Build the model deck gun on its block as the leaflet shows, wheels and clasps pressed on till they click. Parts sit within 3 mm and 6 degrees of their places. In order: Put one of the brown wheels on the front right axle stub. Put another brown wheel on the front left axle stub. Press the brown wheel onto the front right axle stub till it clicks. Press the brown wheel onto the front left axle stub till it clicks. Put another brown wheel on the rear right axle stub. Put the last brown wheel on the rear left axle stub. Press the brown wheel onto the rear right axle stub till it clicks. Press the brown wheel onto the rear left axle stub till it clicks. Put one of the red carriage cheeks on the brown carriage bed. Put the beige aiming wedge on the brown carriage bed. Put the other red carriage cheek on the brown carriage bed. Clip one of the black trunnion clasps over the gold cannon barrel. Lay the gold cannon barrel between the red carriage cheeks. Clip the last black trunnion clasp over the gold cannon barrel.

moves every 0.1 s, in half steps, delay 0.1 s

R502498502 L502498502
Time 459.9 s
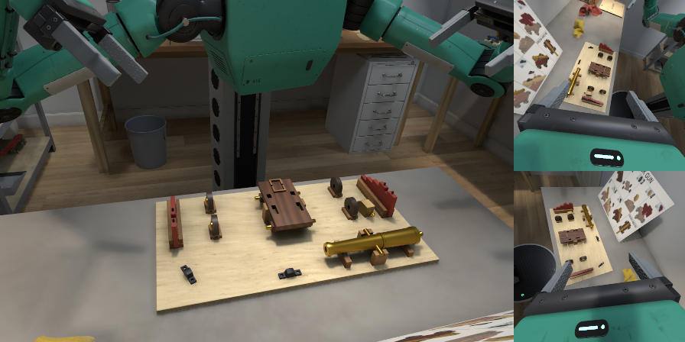C534 R460540359572566480503467406110e371571412 L581538392423560477466492594110e652567467

B495500496
B482499486
R497496508 B467498473
L492492513 B455497464
B450497460
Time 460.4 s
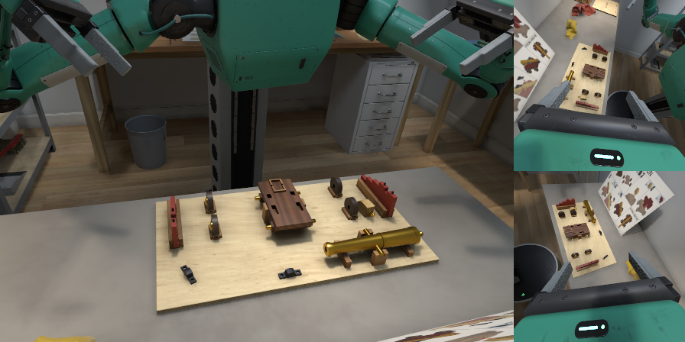C534 R443540374570566475497468405110e359571434 L567538398422560483473492596110e643566468

B452497461
B461498468
B475499479
hold
hold
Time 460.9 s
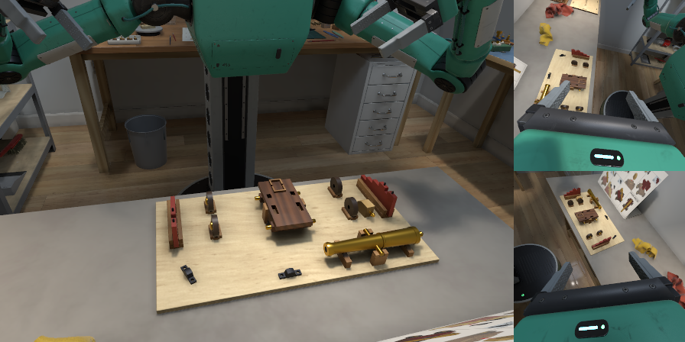C534 R423540397568566468487467406110e345570463 L548537408420560490483493598110e631567469

hold
hold
hold
hold
hold
